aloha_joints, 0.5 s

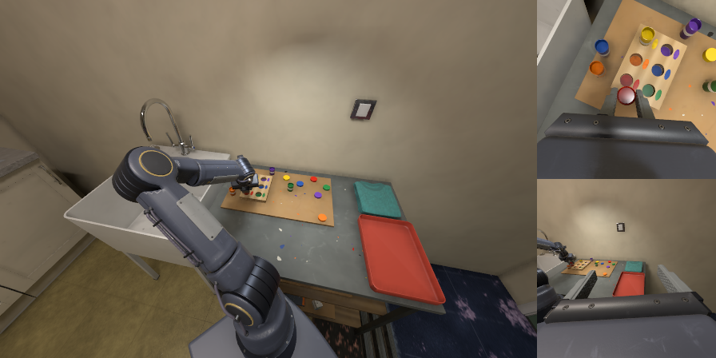R joints 8 -17 -33 111 59 88 69, 334 -287 1225, 57 81 -10, 82 -57 5, 110. L joints 124 30 82 113 97 -42 65, 261 616 903, 20 42 -88, 90 -43 0, 31. Torso joints 486. Base. Head 56 43. Camera 17 69 1506, 41 61 -68, 83 -56 0
[2.164, 0.522, 1.428, 1.966, 1.691, -0.727, 1.131, 0.28, 0.134, -0.293, -0.572, 1.929, 1.030, 1.535, 1.207, 1.00, 0.486, 0.000, 0.000, 0.000, 0.974, 0.746]

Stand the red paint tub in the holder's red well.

[2.078, 0.574, 1.360, 1.891, 1.673, -0.749, 1.103, 0.26, 0.134, -0.293, -0.572, 1.929, 1.030, 1.535, 1.207, 1.00, 0.486, 0.000, 0.000, 0.000, 0.973, 0.746]
